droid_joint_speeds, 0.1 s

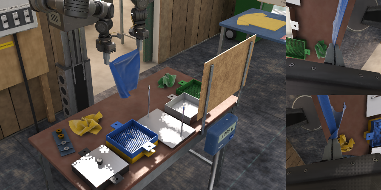R joints 100 9 -109 129 -70 -3 118, 363 -86 301, 0 0 -100, 100 0 0, 2. L joints 101 22 -111 136 -71 -6 112, 364 163 302, 1 0 -100, -100 0 -1, 2. Torso joints 926. Base. Camera 1512 -998 1049, -58 60 -55, 72 70 1

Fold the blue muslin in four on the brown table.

[-0.02, -0.01, -0.01, -0.02, 0.00, -0.02, -0.01, 1.00, 0.01, -0.01, -0.07, -0.02, 0.06, -0.03, -0.02, 1.00, 0.009, 0.000, 0.000, 0.00]
